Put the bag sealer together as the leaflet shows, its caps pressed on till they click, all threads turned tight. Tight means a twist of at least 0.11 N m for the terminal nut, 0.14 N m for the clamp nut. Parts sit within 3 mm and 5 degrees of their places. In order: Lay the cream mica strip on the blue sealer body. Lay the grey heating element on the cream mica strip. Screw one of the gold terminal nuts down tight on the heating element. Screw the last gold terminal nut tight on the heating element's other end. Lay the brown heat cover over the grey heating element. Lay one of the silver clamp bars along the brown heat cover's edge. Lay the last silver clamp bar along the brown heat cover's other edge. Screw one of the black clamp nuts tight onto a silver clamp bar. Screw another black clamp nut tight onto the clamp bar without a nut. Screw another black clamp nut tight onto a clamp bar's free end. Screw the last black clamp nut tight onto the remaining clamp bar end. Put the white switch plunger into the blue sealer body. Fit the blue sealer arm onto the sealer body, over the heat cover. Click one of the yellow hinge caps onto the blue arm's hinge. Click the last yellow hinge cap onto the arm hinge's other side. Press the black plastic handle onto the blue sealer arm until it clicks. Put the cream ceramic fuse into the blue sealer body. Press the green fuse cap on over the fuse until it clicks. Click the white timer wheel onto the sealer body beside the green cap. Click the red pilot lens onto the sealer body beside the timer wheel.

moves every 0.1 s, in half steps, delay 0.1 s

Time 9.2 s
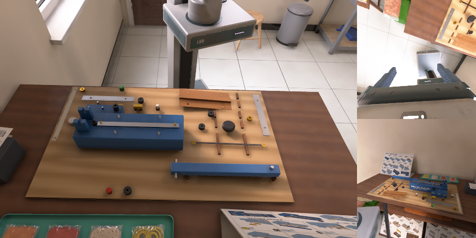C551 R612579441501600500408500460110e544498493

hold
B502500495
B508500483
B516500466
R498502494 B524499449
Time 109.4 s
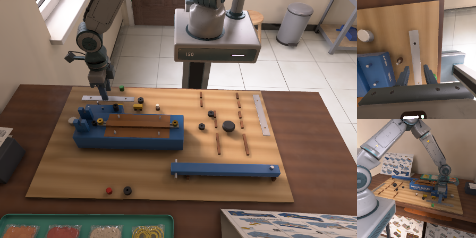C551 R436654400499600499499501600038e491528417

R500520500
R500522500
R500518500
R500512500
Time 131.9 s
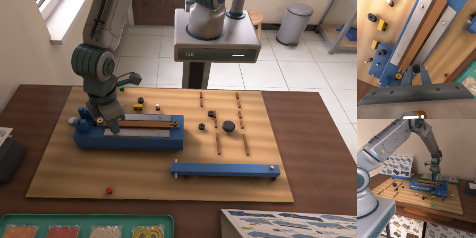C551 R455638349500600499559500419020e483532419

R500508500
R500506500
R500504500
R500504500
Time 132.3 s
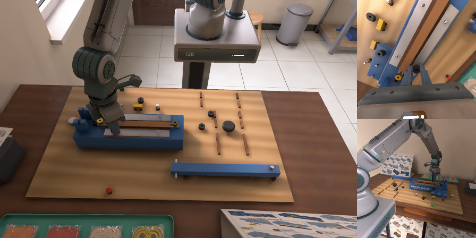C551 R455640350500600500559500419020e483533418

hold
hold
R500500500500526500500
R500500498500556500500
R500502498500584500500
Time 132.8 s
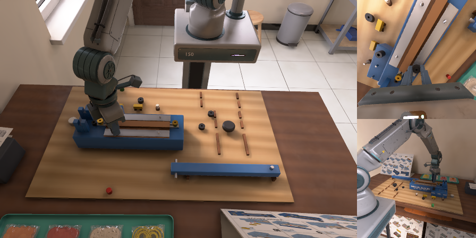C551 R455640350500600499548499412020e484532417

R500502498500602500500
R500502500500612500500e537498478
R500500500500614500500
R500500500500614500500
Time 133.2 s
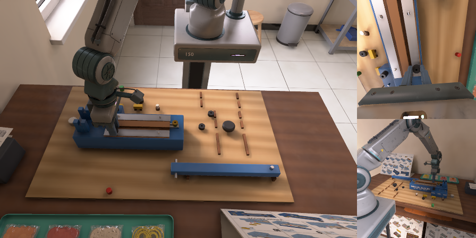C551 R455640349500600499476499403020e491532413

R500500500500614500500
R500500500500614500500
R500500500500614500500
R500500500500614500500
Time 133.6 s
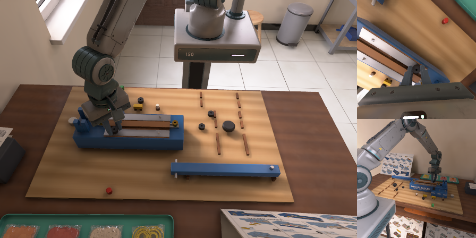C551 R455640349500600499412499452020e498532410

R500500500500614500500
R500500500500614500500
R500500500500614500500e537512478
R500500500500614500500
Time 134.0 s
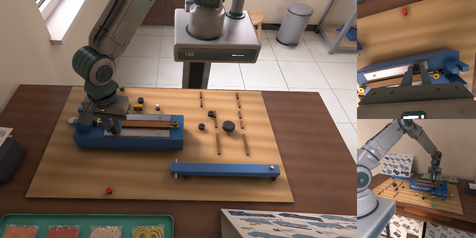C551 R455640349500600499405500533020e504534406

R500500500500614500500
R500500500500614500500
R502500500500614500500
R502500500500614500500
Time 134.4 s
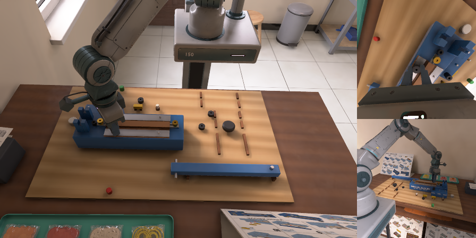C551 R455640349500600499460501592020e511537402

R502500500500614500500
R502500500500614500500
R502500500500614500500
R500500500500614500500e529526479
